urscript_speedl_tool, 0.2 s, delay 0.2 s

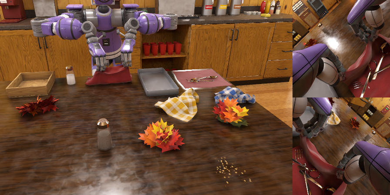R -244 404 1192, 0 100 0, 51 0 -86, 0, tips 16 42 122, 21 57 125, 4 56 125, -13 52 122. L -114 394 1230, 0 100 0, 17 0 99, 0, tips 16 -45 121, 20 -57 125, 4 -56 124, -12 -54 122. Base. Camera 1258, 0 44 90, 100 0 0

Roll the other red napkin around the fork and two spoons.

speedl(in_tool([-0.004, 0.005, 0.000, 0.00, 0.00, 0.00]), a=5) # right
rq_move(255) # right
set_thumb([0.000, 0.000, 0.000]) # right
set_index([0.000, 0.000, 0.000]) # right
set_middle([0.000, 0.000, 0.000]) # right
set_ring([0.000, 0.000, 0.000]) # right
speedl(in_tool([-0.002, -0.010, 0.000, 0.00, 0.00, 0.00]), a=5) # left
rq_move(255) # left
set_thumb([0.000, 0.000, 0.000]) # left
set_index([0.000, 0.000, 0.000]) # left
set_middle([0.000, 0.000, 0.000]) # left
set_ring([0.000, 0.000, 0.000]) # left
set_base([0.000, 0.000, 0.00])
